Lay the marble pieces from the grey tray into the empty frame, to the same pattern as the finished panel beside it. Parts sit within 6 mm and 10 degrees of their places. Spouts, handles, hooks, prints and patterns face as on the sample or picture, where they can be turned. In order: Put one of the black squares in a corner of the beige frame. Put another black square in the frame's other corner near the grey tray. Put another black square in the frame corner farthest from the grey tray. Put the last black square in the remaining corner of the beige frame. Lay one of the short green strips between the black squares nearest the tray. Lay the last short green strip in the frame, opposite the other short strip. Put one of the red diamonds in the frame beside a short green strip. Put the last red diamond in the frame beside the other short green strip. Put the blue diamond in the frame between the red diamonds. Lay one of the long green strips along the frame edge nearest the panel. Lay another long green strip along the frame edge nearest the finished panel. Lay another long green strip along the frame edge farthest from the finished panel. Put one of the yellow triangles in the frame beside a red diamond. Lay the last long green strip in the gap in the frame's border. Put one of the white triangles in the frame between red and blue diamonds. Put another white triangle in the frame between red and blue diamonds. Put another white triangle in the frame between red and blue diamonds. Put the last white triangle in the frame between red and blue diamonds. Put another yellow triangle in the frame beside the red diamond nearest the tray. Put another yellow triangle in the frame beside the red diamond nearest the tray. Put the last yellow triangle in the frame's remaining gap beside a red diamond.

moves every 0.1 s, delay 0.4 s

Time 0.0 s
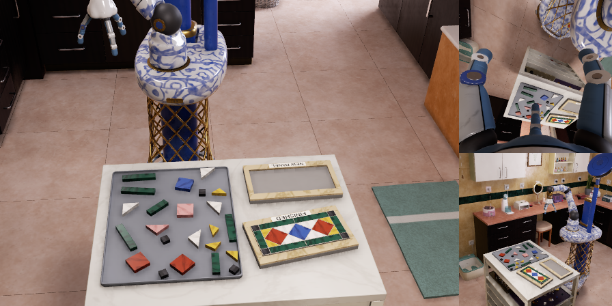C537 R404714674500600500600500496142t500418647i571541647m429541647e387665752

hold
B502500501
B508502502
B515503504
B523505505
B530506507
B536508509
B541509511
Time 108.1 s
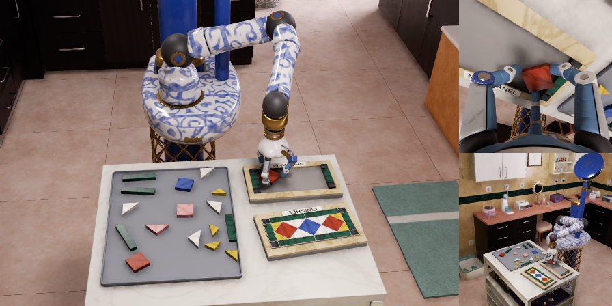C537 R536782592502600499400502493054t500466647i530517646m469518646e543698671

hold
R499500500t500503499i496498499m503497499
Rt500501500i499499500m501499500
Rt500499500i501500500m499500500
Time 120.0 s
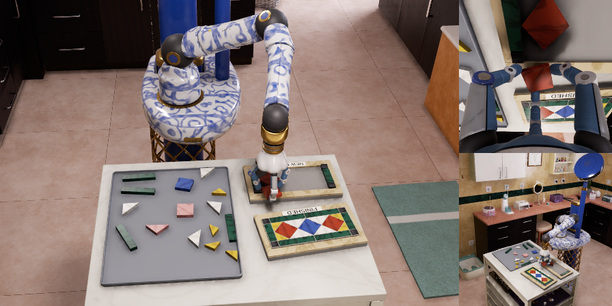C537 R536780575500600499593500464054t500466647i530517646m469517646e534686651

R528502518501488499500
R518502511500492499500
R510502506500495500500
R504501503
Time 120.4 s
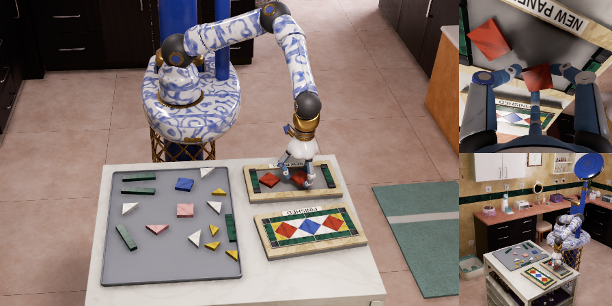C537 R559780590500600499600500497054t500466647i530517646m469517646e537686663

hold
R499499500500500499500
hold
hold
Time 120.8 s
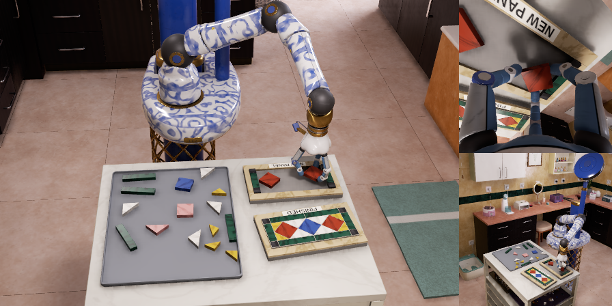C537 R567781595500600499599500511054t500466647i530517646m469517646e538688665

hold
R499501500
R498503500501501499500
R499507500
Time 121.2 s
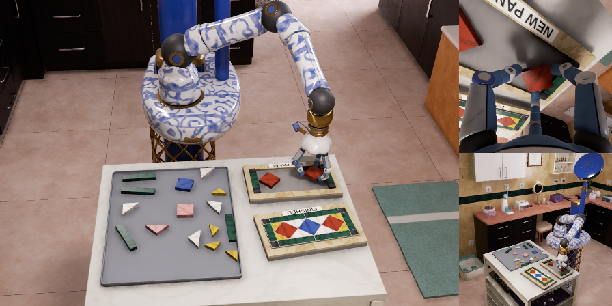C537 R567781596500600499599500511054t500466647i530517646m469517646e538687665

R499509500
R500508500
R500504500
hold
R499500500
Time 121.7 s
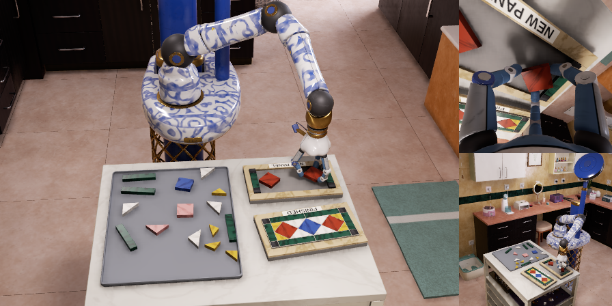C537 R567783596501600500599499510054t500466647i530517646m469517646e538688665

Ri497496499m505498499
hold
Rt500503499i497497499m504498499
Rt500501500i499500500m501499500
Rt500499500i500501500m499500500
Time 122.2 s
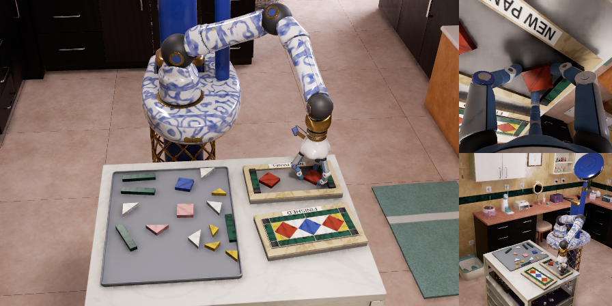C537 R567785596501600500599499510054t500466647i530517646m469517646e539689664

Rt500499500i501501500m498500500
Rt500498500i501501500m498501500
Rt500498500i502501500m497501500
Rt500498500i502501500
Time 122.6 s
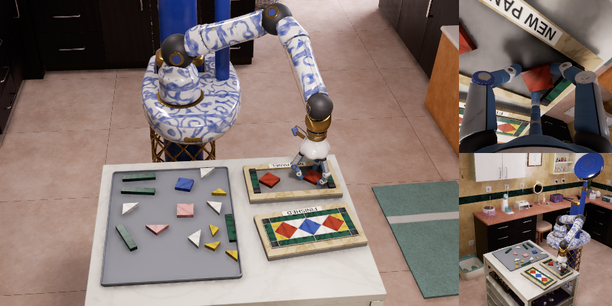C537 R567785596501600500599499510054t500466647i531517646m469518646e539689664

Rt500498500m499500500
Rt500498500i501501500
hold
Rm500501500
hold
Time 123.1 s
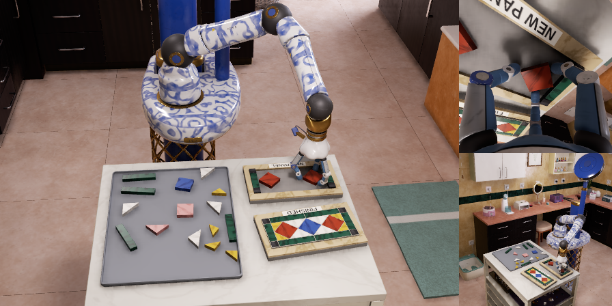C537 R567785596501600500599499510061t500462647i533519647m466519647e539689664

hold
R500490500t500497500i503502500m498501500
R499480499m498501500e497492504
R491478499i502501500
R480483499
R466486498
R453488497500501501500e488479503
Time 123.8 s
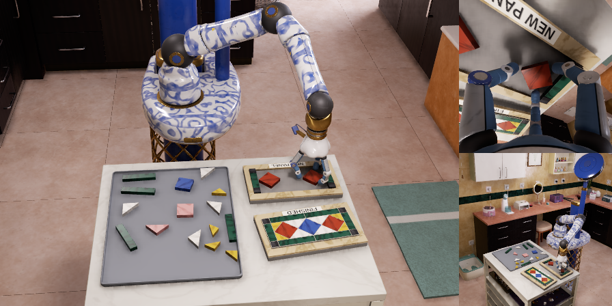C537 R567783596501600500599499510064t500460647i535520647m465520647e538688664

R443490496e487479501
R438492495500501501500e485478496
R435495494500501501500e484479492
R434498495500502501500e484481488
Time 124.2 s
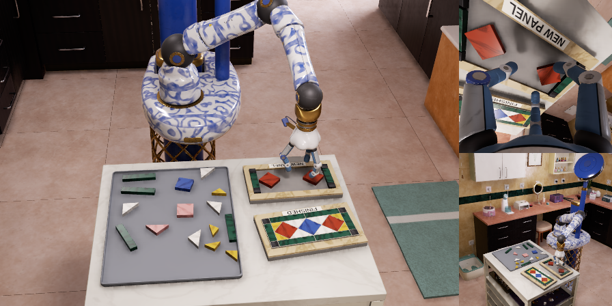C537 R556776595502600500599498510067t500458647i536521647m464521647e535681666

R434500495e484484485
R434502495500501501500e484487481
R434504495500501501500e483489477
R434506495500502501500e483492473
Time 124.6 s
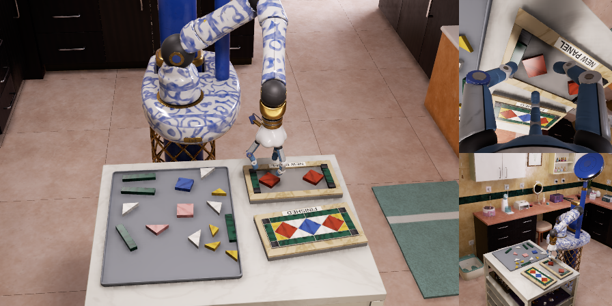C537 R530773593502600500600498509067t500458647i536521647m464521647e528671664

R434509495e482495469
R436511495500501502500e482498466
R443513496e483501466
R453514497500501501500e485504468
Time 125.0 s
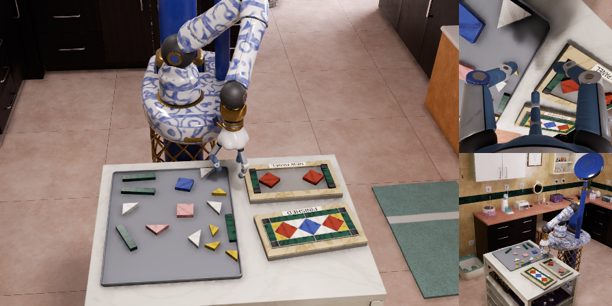C537 R503774591502600500600498507067t500458647i536521647m464521647e521665656

R467514498e489506475
R480512499e493506483
R491508500
R497504500
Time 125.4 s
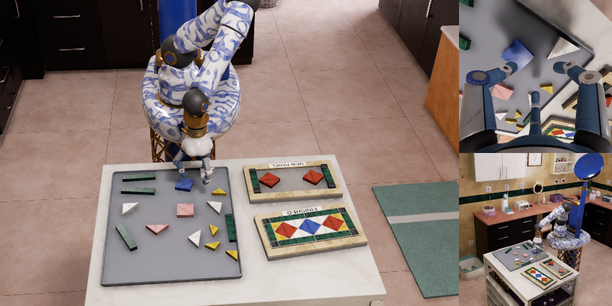C537 R477780589501600500600499505067t500458647i536521647m464521647e513663642

hold
hold
hold
R500500500
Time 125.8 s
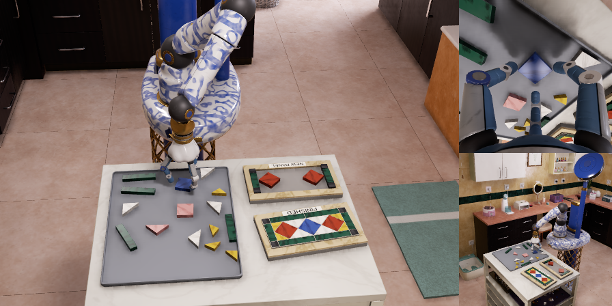C537 R470784589501600500600499505067t500458647i536521647m464521647e509666633

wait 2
R500506500500501500500
R501512500
R501512500
R500507500
R499503500
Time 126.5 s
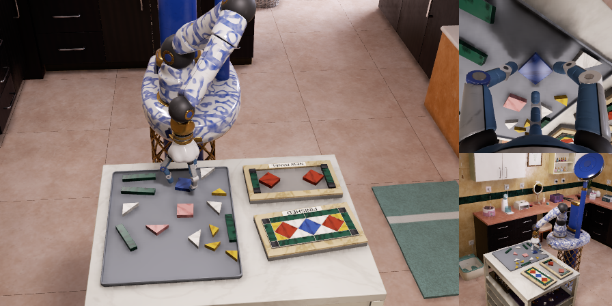C537 R470784589500600500600500504067t500458647i536521647m464521647e509666633

R499501500
hold
hold
Rt500505500i496498500m504498500
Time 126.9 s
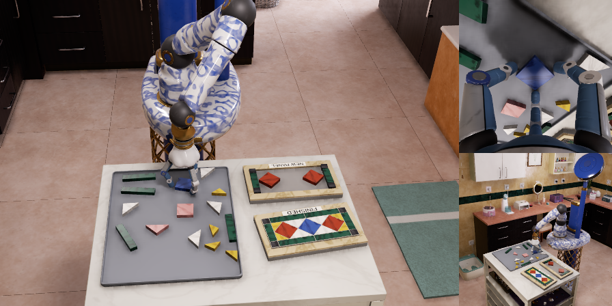C537 R470788589500600500600500504067t500458647i536521647m464521647e509668631

hold
Rt500505500i496498500m504498500
Rt500506500i496497500m504497500
Rt500506500i496497500m504497500
Ri496497500m504497500
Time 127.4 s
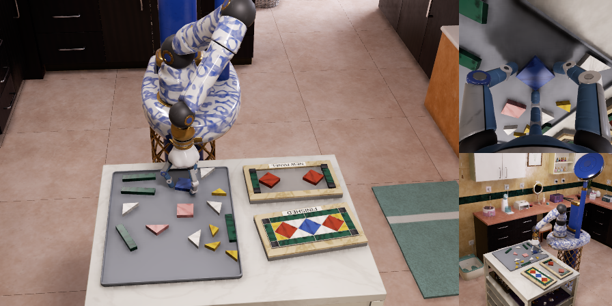C537 R470789589500600500600500504066t500459647i535520647m465520647e509668630

Rt500503499i497498499m503498499
Rt500504498i495497498m505497498
hold
hold
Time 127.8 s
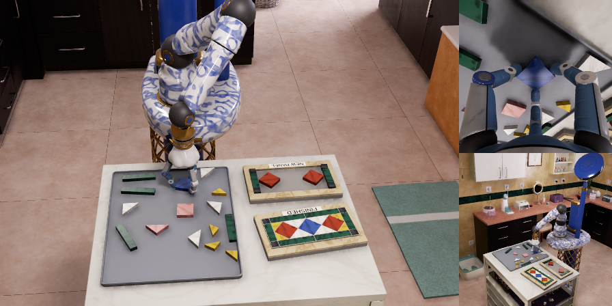C537 R470789589500600500600500504055t500466647i531518647m469518647e509668630

Rt500503499
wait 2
R500496500
R501492500500501500500
R504488500
R508487500500502500500e506495513
R516486500500503500500e511496518
R527488501500504500500e514497522
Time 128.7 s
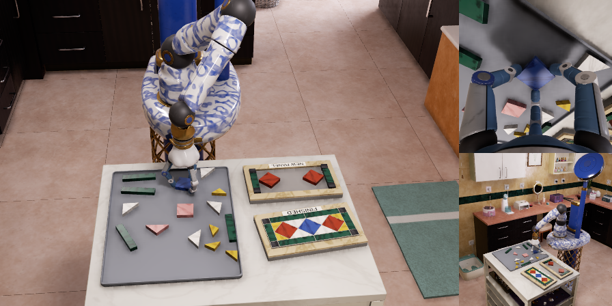C537 R470788589500600500600500504053t500466646i530517646m470517646e509668631

R539491502500506500500e518500526
R549494502500508500500e522504529
R558497502500509500500e525508531
R565499503500510500500e525512531
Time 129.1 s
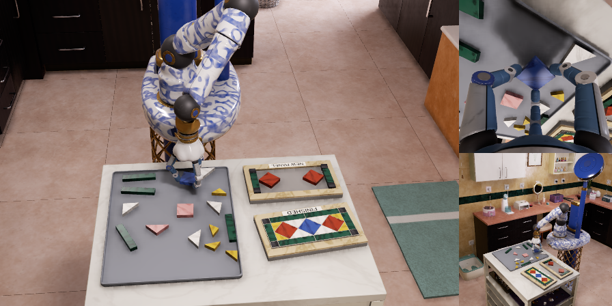C537 R473783589500600500600500501053t500466646i530517646m470517646e511666636

R568500504500510499500e524514530
R568500504500510499500e522516527
R567500503500511499500e520518523
R567501503500511499500e518519519
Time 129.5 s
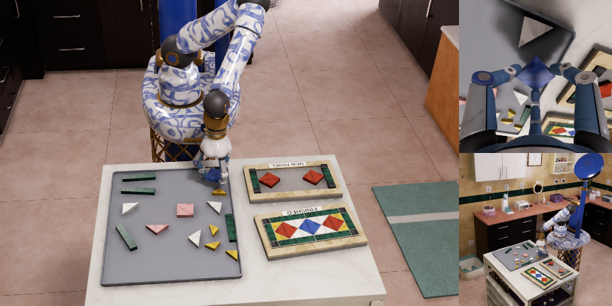C537 R497780590500600500599500488053t500466646i530517646m470517646e520667648

R562501503500510499500e515519515
R554501502500508499500e512518510
R543502501500507499500i495499499e509515505
R533502501500505499500e507512502
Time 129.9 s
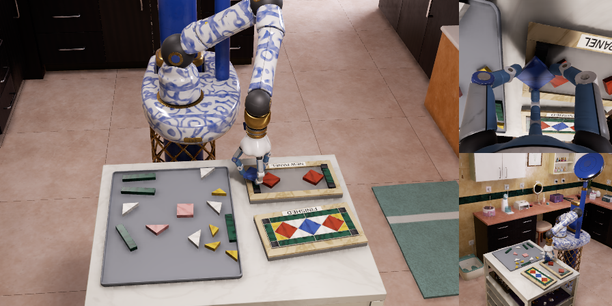C537 R526780591499600500596500473053t500466646i530517646m470517646e530675660

R521502500500503499500
R511501500500502499500
R504501499
hold
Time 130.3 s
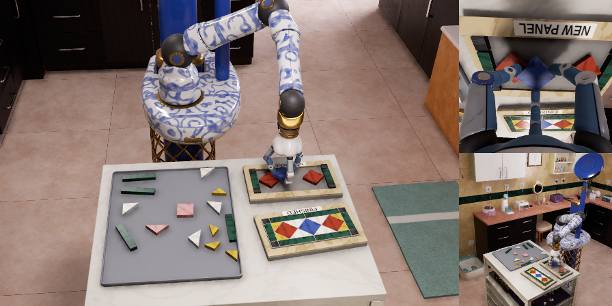C537 R547781592499600500592501462053t500466646i530517646m469517646e536683665

hold
hold
hold
R500501500
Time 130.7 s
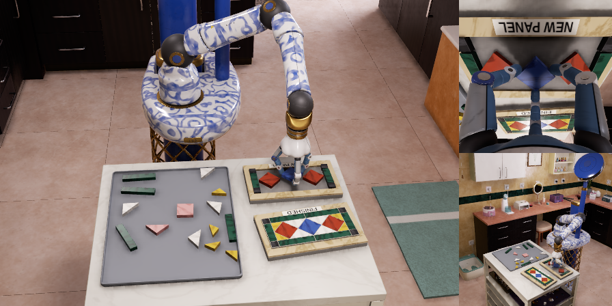C537 R552781592500600500591500460054t500466646i530518646m469517646e537685665

R500504501
R500507501
R499508500500501501500i496497499m505498499
R499507500
R500505500500500500500
R500502501
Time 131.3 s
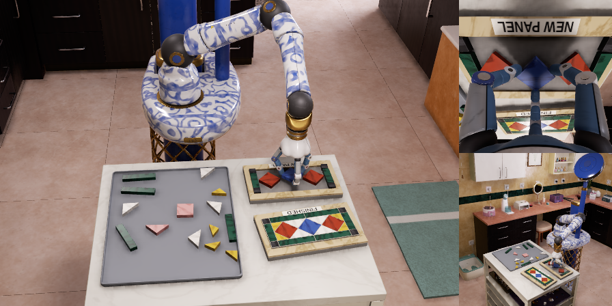C537 R552782592500600500592500460054t500466646i530518646m469517646e537686665

hold
hold
hold
Rt500502500i498499500m502499500
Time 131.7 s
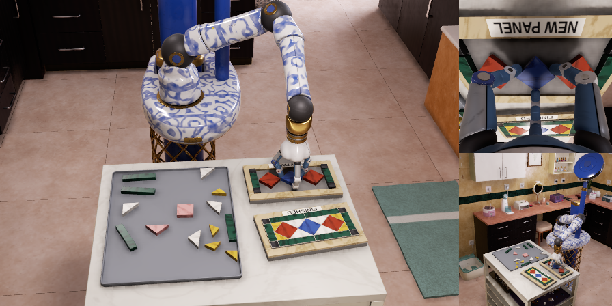C537 R552785592499600500591501459053t500466646i530517646m469518646e538687664

R500500501t500499500i499500500m501500500
Ri501500500m499500500
Rt500498500i501501500m499501500
Rt500498500i502501500m498501500
Rt500498500i502501500m498501500
Rt500497500i502501500
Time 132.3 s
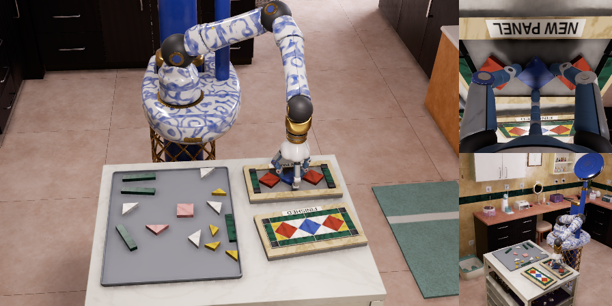C537 R552786593499600500591500459054t500466647i531517647m469518646e538687665

hold
Ri501501500
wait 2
R500491500
R500483500
R500486500
Re501501502
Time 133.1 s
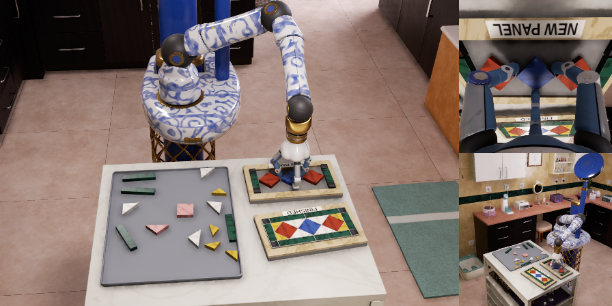C537 R552786593499600500591500459062t500461647i534519647m466519646e538687665

hold
hold
R491494495t500503500i497499500m502499500
R480489490t500505500i496498500m504498500
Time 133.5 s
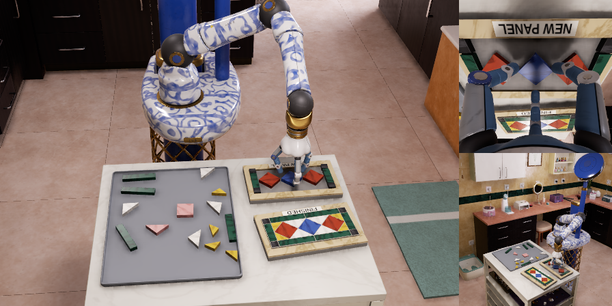C537 R552781593500600500591500459062t500461647i534519647m466519646e537684665

R466487483i496498500
R454488477500501500500t500505500i496497500m504498500e490489481
R445490471t500505500i496497500m504498500e489491474
R440492469500502500500t500505500i496497500m504498500e486492468
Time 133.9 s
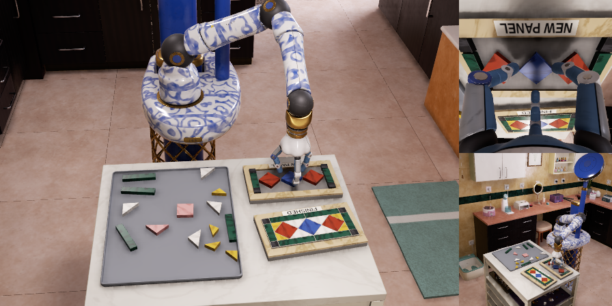C537 R550780592499600500591500459061t500461647i533519647m467519646e537685665

R438494468t500501500i499499500m501499500e484493465
R437496468t500504499i495497499m505497499e483496463
R437497468500501501500t500501500i499500500m501499500e481499461
R437499468500502501500t500502499i497499499m503498499e479502459
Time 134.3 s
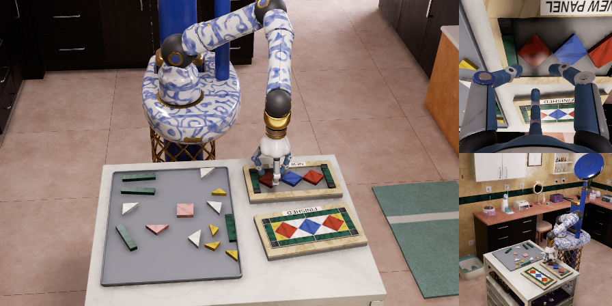C537 R532775583500600500591500458050t500468647i529516647m471517646e533679657

R438500468t500499501i500501501m500500501e477505459
R438501469499501500500e474507459
R438502469499501500500e471510459
R438503468499502500500e467512459
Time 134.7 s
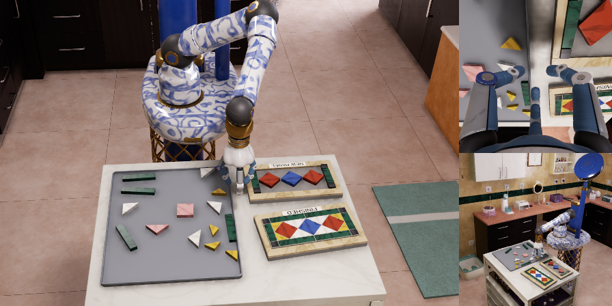C537 R506773569500600500590500457041t500472646i525514646m475514646e525677641

R438505468e463515459
R438507469e461518461
R438508468499501500500e457521463
R439510469499502500500e453523466
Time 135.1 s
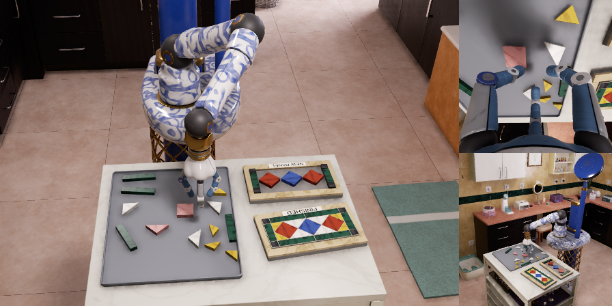C537 R479774556500600500589500455042t500471647i525515647m475514647e514680623

R446512473e456523472
R456512478e462521479
R470512484499501500500
R482511490
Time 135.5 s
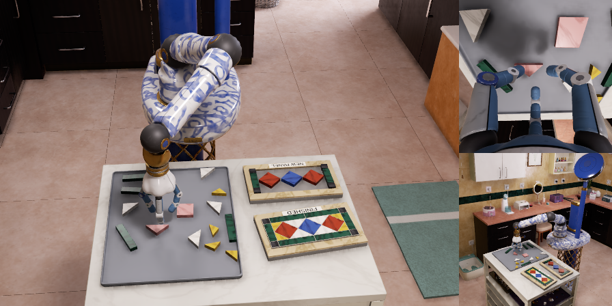C537 R453776542500600500589500454042t500471647i525515647m475514647e497688606

R492507496
R498503499
hold
R501501500
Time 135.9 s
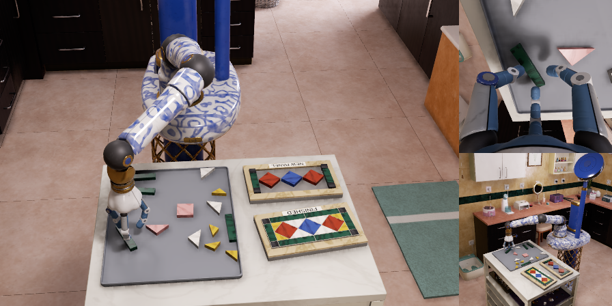C537 R433782533500600500588500452042t500471647i525515647m475514647e480697596

hold
hold
hold
R500506500
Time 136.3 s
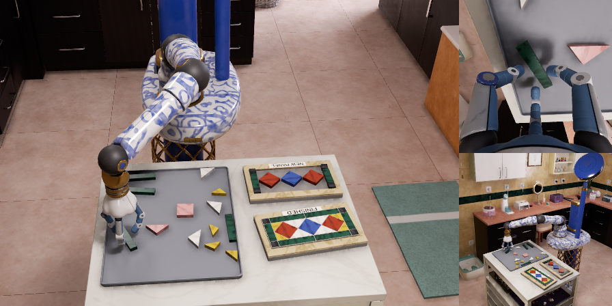C537 R431784532500600500588500452042t500471647i525515647m475514647e478699595

R500511500
R500511500
R500507500500500501500
R500503500
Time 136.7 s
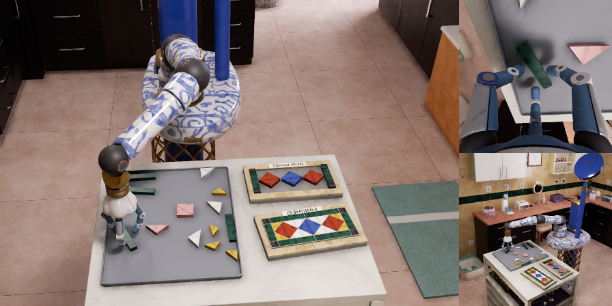C537 R431784532500600499588500452042t500471647i525515647m475514647e478699595

R500501500
hold
hold
Rt500506500i495496500m505497500
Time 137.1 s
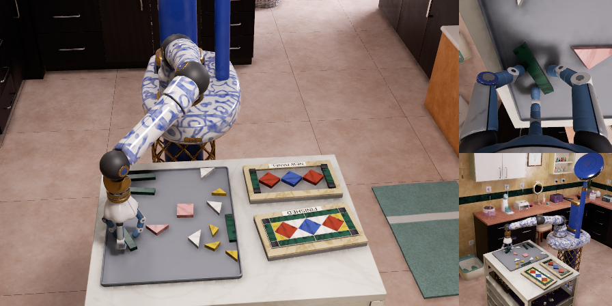C537 R431788532499600500588500452042t500471647i525515647m475514647e478701594

hold
Rt500506500i495496500m505497500
Rt500506500i494497500m505497500
Rt500504498i495498498m504498498
R500500500t500505498i493496497m506497497
hold
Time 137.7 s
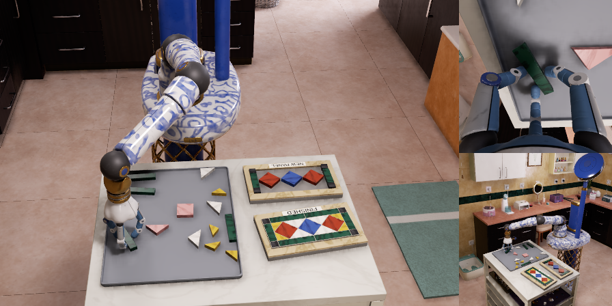C537 R431788532499600500588500452033t500476647i521512647m479512647e478701594

Rt500505499i492495497m506498498
Ri493495497
Rm505499499
hold
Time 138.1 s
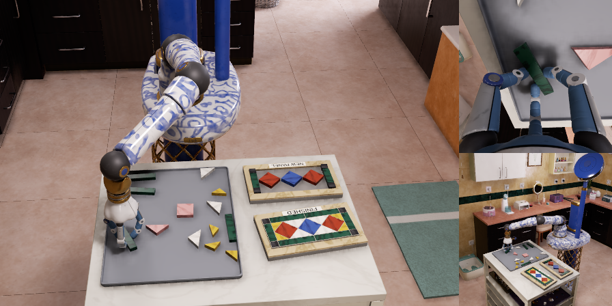C537 R431788532499600500588500452027t500479646i519511647m482510646e478701594

R500498500m505500499
R500494500500501500500
R501490501
R504487502500499500500
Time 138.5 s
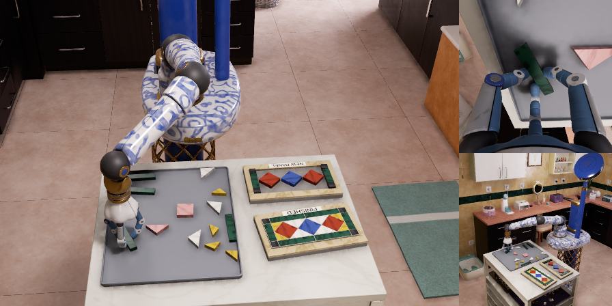C537 R431788532499600500588501452025t500481646i519511647m483509646e478701594

R511486505500496500500
R519486508500494500500e518488508
R529489512500491500500i493494497m505501499e526486512
R539493517500489500500e532483516
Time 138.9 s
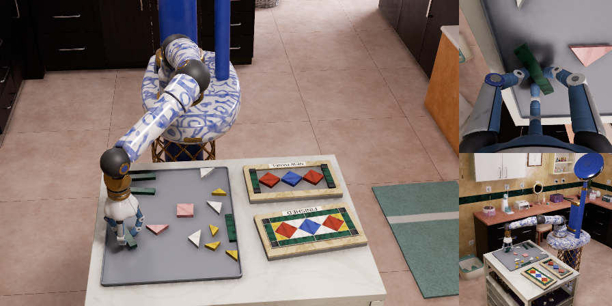C537 R432785532499600500587500451025t500481647i519511647m483509646e478700595

R548496521501486500500e536481521
R555497524501484500500i492496497m504498498e538481526
R558499526501482500500e538482529
R560499527501482500500e535483531
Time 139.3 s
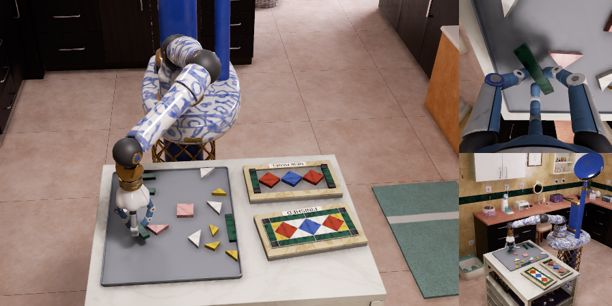C537 R439781535499600499591500459025t500481647i520511647m483509646e485694599

R560499526501482500500e532484532
R560500526501482500500e529487533
R559500526501482500500e526488533
R560499527500483499500e524490533
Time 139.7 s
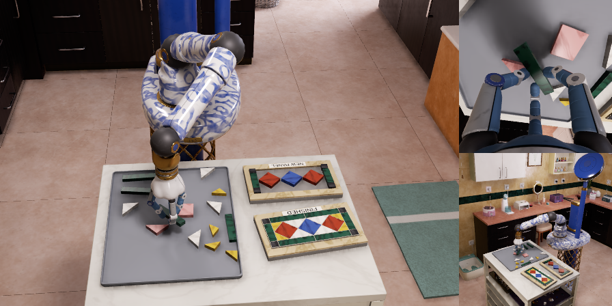C537 R464780546499600499599500484025t500481646i520511647m483508646e501686609

R560499526500483499500e522491533
R560500526501482500500e519494531
R559500526501482500500e517496530
R559500526500482500500e516497529
